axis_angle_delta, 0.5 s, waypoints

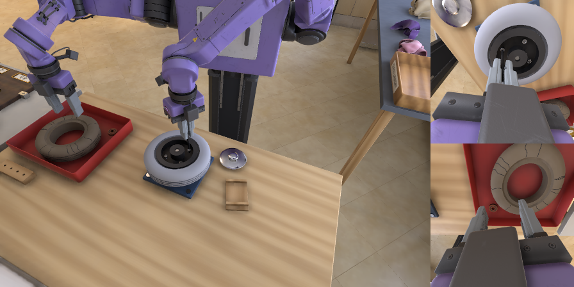R 430 -420 171, 0 0 -100, 0 -100 0, 56. L 424 -56 153, 0 0 -100, 73 -69 0, 8. Base. Camera 888 120 637, -67 -13 -73, -21 98 2

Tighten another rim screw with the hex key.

right position: 0.0 0.0 0.0
left position: 0.0 0.0 -1.0; rotation: 0.06 0.12 -0.99 0.1; gripper: 0.0
base: 0.0 0.0 0.0
